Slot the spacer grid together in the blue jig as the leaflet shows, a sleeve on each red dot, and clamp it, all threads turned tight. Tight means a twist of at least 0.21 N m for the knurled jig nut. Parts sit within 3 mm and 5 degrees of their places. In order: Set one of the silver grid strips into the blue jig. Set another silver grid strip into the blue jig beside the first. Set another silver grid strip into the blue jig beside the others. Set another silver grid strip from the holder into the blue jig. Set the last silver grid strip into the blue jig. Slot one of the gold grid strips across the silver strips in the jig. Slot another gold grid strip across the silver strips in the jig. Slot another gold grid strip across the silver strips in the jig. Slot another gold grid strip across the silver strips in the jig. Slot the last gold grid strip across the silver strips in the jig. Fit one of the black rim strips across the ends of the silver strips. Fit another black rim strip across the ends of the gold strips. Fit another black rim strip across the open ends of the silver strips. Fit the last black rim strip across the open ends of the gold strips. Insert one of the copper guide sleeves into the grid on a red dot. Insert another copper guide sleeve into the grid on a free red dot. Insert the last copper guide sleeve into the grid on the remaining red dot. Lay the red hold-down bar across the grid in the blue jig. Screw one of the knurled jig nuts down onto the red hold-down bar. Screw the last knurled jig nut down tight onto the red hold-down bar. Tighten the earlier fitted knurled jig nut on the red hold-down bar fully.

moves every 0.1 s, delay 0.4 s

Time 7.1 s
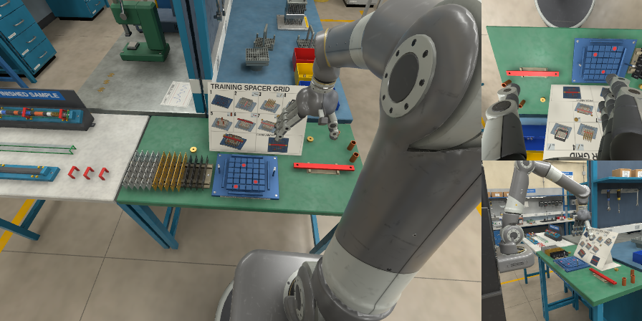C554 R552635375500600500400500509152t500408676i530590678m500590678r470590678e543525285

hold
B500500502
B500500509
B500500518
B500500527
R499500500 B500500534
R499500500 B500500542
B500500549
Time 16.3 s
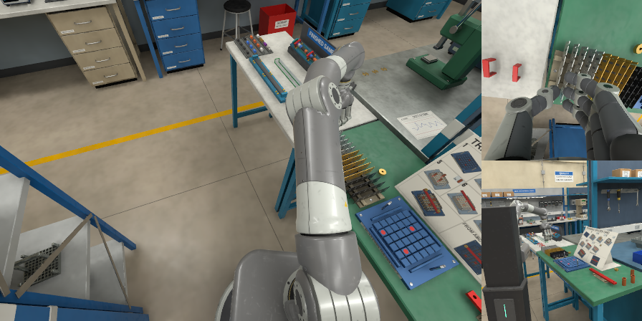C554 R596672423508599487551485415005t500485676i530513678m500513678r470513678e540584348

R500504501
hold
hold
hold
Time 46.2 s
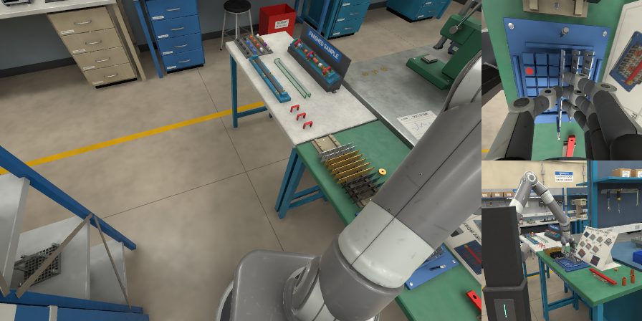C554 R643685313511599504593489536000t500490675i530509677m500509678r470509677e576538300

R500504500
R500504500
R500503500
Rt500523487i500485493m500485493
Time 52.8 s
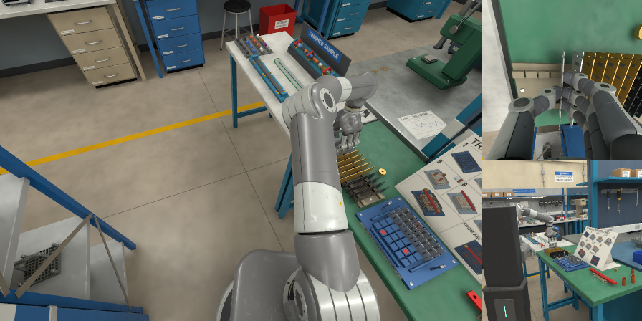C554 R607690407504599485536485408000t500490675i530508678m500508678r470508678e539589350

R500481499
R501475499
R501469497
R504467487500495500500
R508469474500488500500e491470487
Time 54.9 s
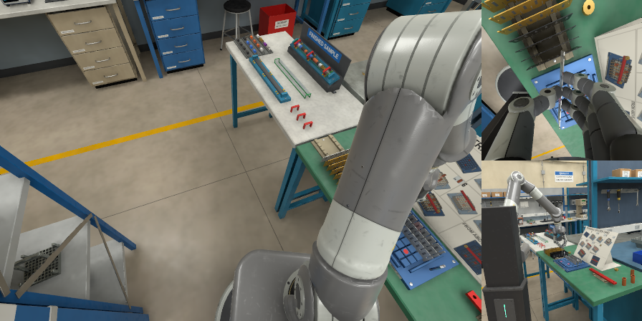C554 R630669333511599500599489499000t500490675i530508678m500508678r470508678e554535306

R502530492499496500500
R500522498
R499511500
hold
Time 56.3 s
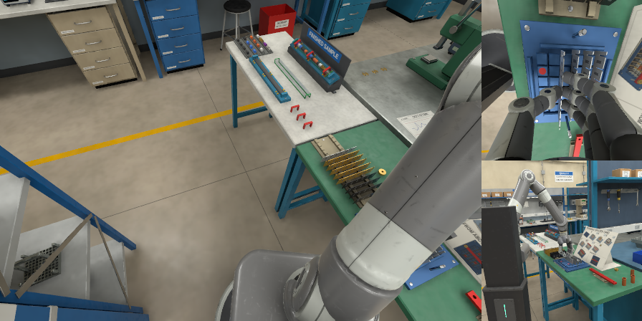C554 R637684310510599504593489535000t500490675i530508678m500508678r470508678e572535299

R499504500
R499504500
R500504500
R500504499
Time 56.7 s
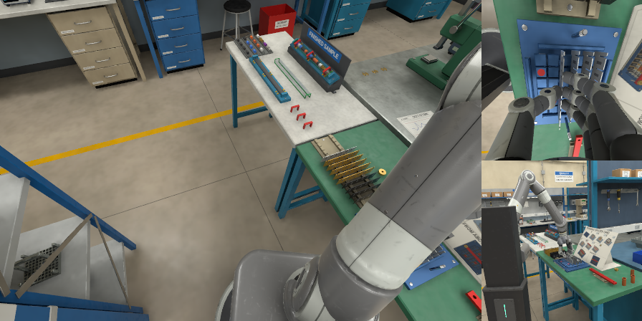C554 R637685311512599504593487535000t500490675i530508678m500508678r470508678e573536299

R500503500
hold
R500500500
hold
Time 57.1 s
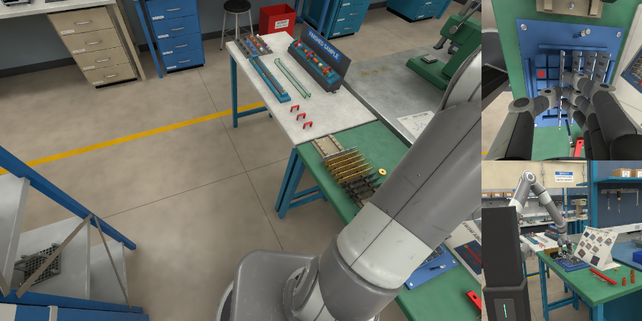C554 R637687311512599504593487535000t500490675i530508678m500508678r470508678e574537300

hold
R500500500t500513494i500493497m500492497r500492497
Rt500501500i500499500m500499500r500499500
Rt500499500i500501500m500501500r500501500
Rt500498500i500503500m500503500r500503500
Rt500498499
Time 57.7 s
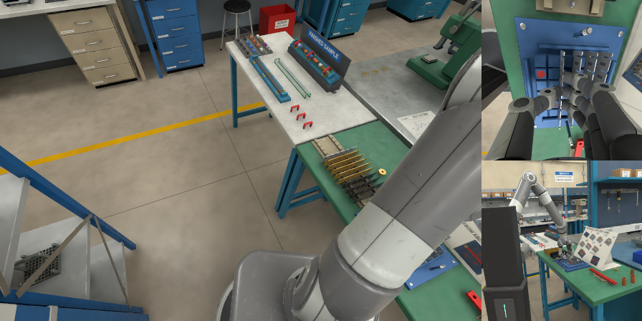C554 R637688311512599504593487535000t500490675i530508678m500508678r470508678e575537300

hold
hold
Rt500501500
R500493500
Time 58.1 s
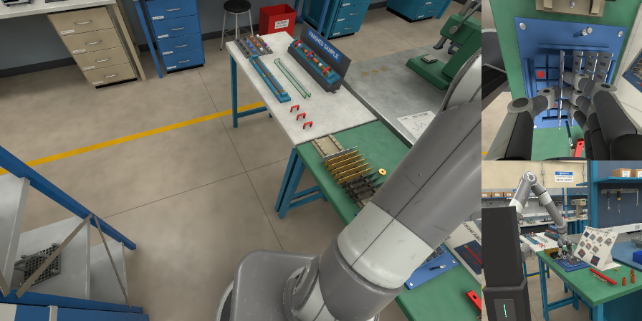C554 R637688311512599504593487535000t500487676i530510678m500510678r470511679e575537300

R500482500
R498472505500502500500t500500501i500502500m500501500r500502500
R495467514500507500500t500499501
R492473528499514500500t500498501m500501500e466497512
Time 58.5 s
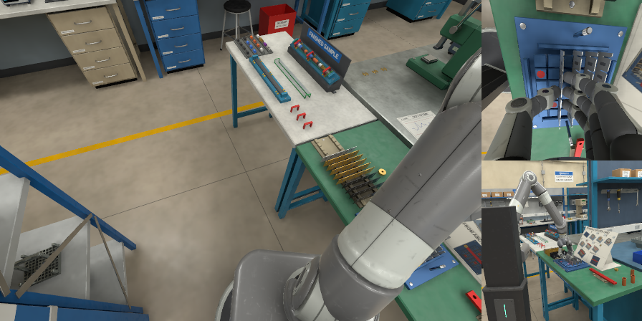C554 R637688311512599504593487535002t500486675i530511678m500511678r470511679e575537300

R488487543499520500500m500501500r500500499e468507528
R485497553500525500500t500499500
R484500557500528499500
R483500558500529499500
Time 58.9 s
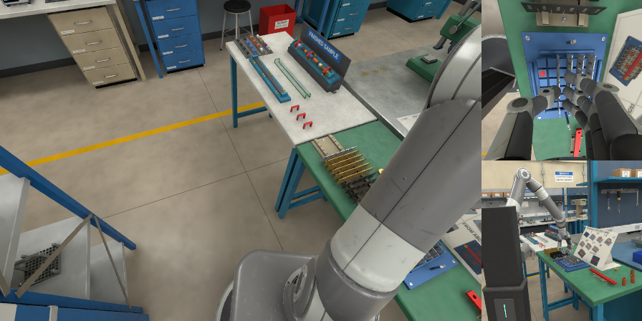C554 R636675315513599503595487528002t500486676i530513678m500512678r470513679e566533298

R482500560500529499500
R483500560500529499500
R483500559500529500500
R483501558501529500500
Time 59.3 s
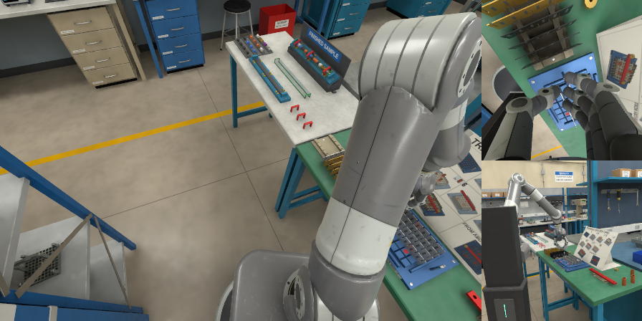C554 R629673338513599498599486489004t500485676i530513678m500513678r470512678e552538312

R483501558501529499500
R483500559500529499500
R484500558500529500500
R485505553501527500500
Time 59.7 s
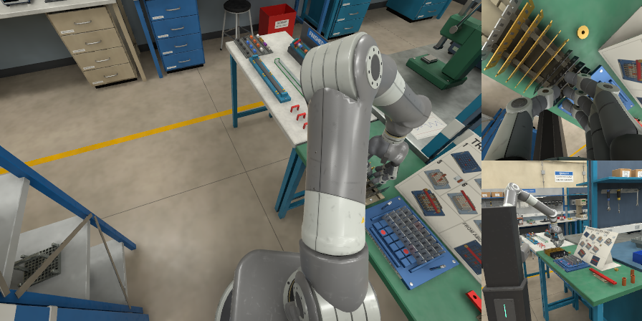C554 R621673364512599491584485447004t500485676i530513678m500513678r470512678e539552329

R488513543501522500500
R492519529501515500500
R497521514501507500500
R500517504501502500500
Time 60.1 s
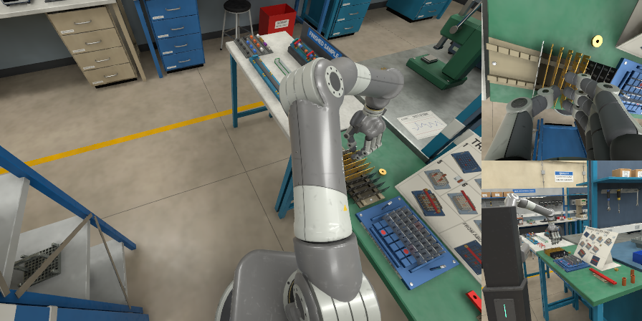C554 R613673390508599486552484416004t500485676i530513678m500513678r470512678e534570341

R501508500
R501502499
hold
hold
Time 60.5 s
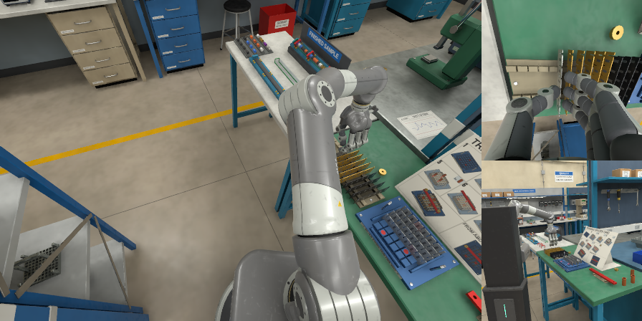C554 R610682401506599485535484408004t500485676i530513678m500513678r470512678e536583348

hold
hold
hold
R500506500500500501500
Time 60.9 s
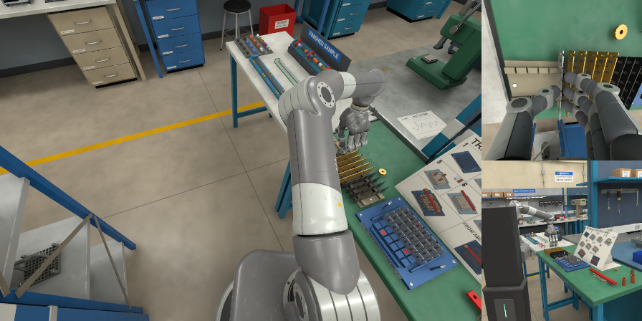C554 R610683401505599485535484408004t500485676i530513678m500513678r470512678e536584348

R500512500
R500513500
R499510500
R499507500
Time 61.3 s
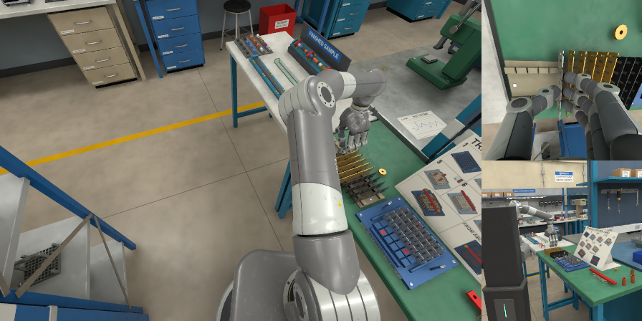C554 R610683401505599485535485408004t500485676i530513678m500513678r470512678e536584348

R500506501
R500505502
R499504501
hold
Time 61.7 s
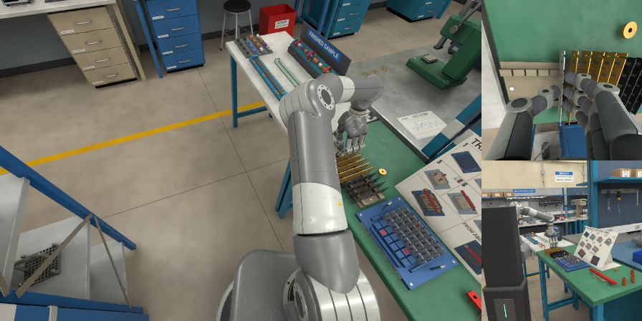C554 R610688401505599485535485408004t500485676i530513678m500513678r470512678e537586349

hold
hold
hold
Rt500505500i500496500m500495500r500496500
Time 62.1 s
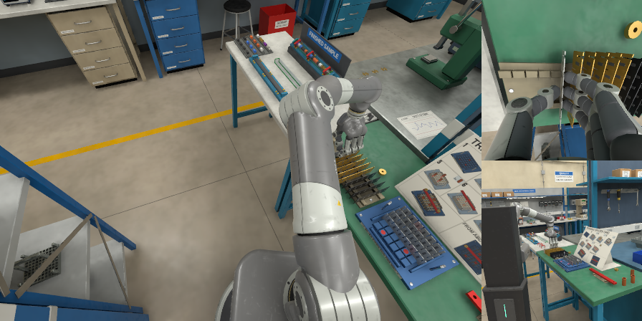C554 R609690402505599485536485408004t500485676i530513678m500513678r470512678e537588350

hold
Rt500505500i500496500m500495500r500496500
Rt500504498i500498499m500497499r500498499
Rt500514493i500493497m500492496r500493497
Rt500524486i500488494m500487493r500488494
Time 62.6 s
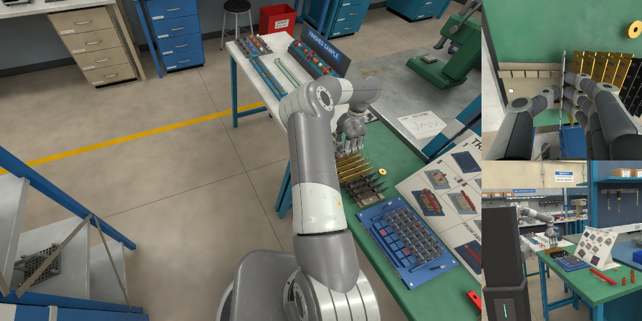C554 R609690402505599485536485408001t500487676i530511678m500511678r470511678e537588350

Rt500526485i500487494m500486493r500487494
Ri500486494m500485493r500486494
hold
hold
R500496500
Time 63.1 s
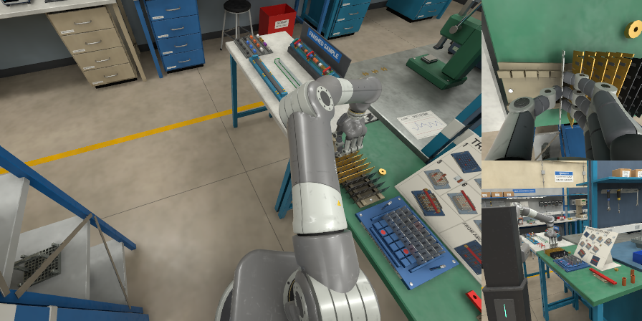C554 R609690402505599485536485408000t500490675i530509677m500509678r470509677e537588350

R501491500
R501485499e498494498
R501480499e498492497
R500474499e499487495
R501467497500499500500e499482493
R503466484500493501500e495473489
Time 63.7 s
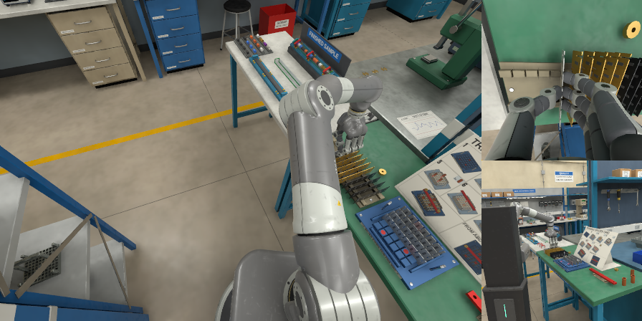C554 R610688402505599485536485408000t500490675i530509677m500509678r470509677e537587349

R506470469500486501500e492465483
R510482455501479500500
R512494446501474500500
R513499441500471500500
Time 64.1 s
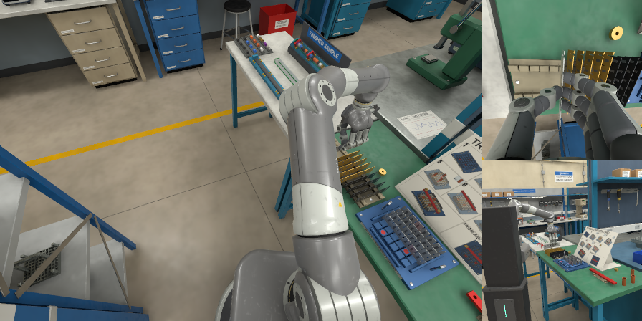C554 R610677401505599486536485408000t500490675i530509677m500509678r470509677e536581347

R514500438500470500500
R513500437500470501500
R513499437499470501500
R514500438499470500500
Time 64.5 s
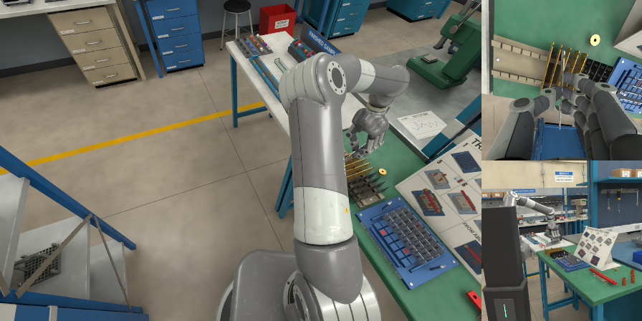C554 R614669383508599490562487423000t500490675i530509677m500509678r470509677e533563338

R514500439500471500500
R513499438500471501500
R514499438499470501500
R514500440499471501500
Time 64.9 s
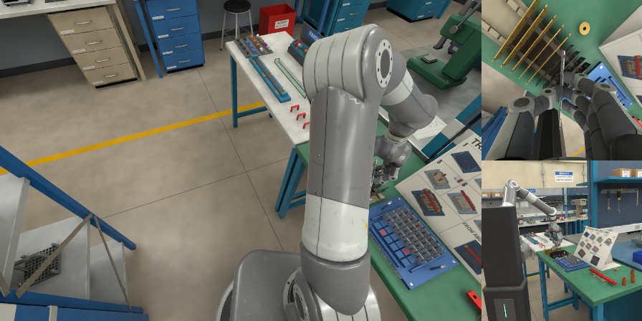C554 R620669355511599495591488460000t500490675i530509677m500509678r470509677e539545322

R512504445500474501500
R509518459500480501500
R506531475499487500500
R503532490
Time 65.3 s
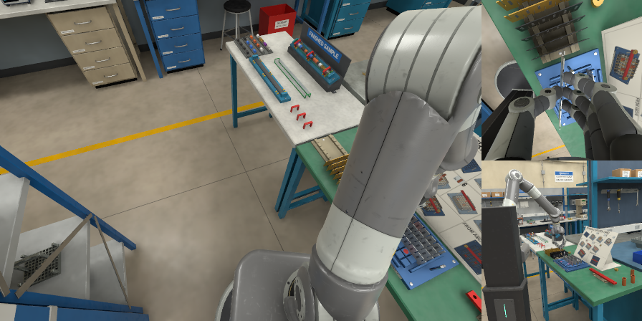C554 R626669327511599501599488504000t500490675i530509677m500509678r470509677e551532302

R500524497
R499512499500500500500
R500504500
hold
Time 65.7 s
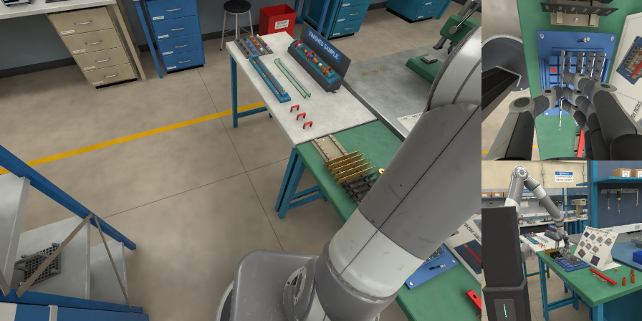C554 R631677309510599504593489535000t500490675i530509677m500509678r470509677e564531294

hold
hold
R500500500
R499502500499500499500
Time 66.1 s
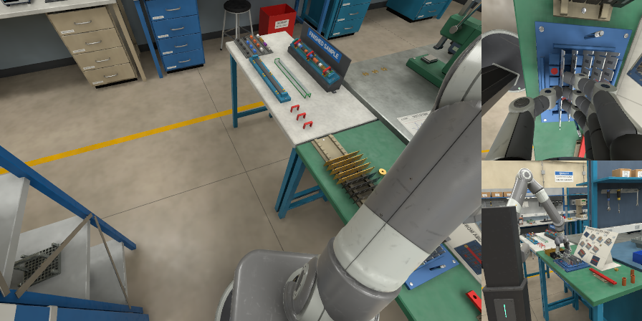C554 R631683308509599504593490536000t500490675i530509677m500509678r470509677e569533297

R499504500
R500504501
R500504500
R500504500
R500504500
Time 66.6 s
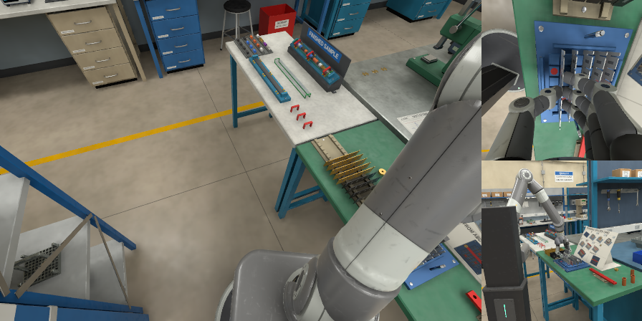C554 R631684308510599503593489536000t500490675i530509677m500509678r470509677e568534298

R500504500
R500504500
R500504500
R500503500
